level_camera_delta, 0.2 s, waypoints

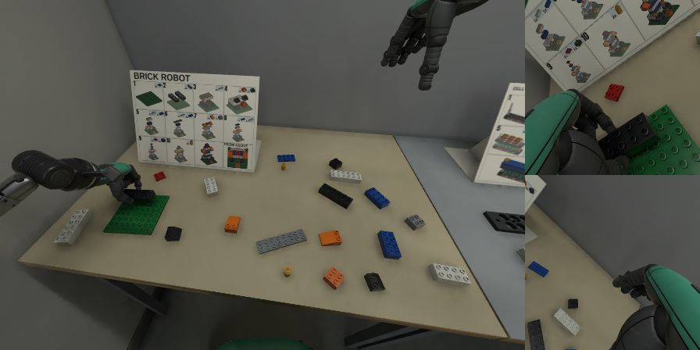R 250 116 377, 0 100 0, -4 0 100, 96, tips 15 -12 123, 21 106 124, 4 106 125, -13 107 122, -28 104 102. L -363 439 360, 1 100 0, -5 0 -100, 14, tips 15 -27 124, 16 -67 125, 6 -45 63, -10 -43 56, -22 -42 51. Base. Head -2 40. Camera 482, 0 71 71, 100 0 0

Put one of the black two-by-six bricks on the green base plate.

R500500500 L497503495500500500486t504477493i503522493m500500500r500500500l500500500
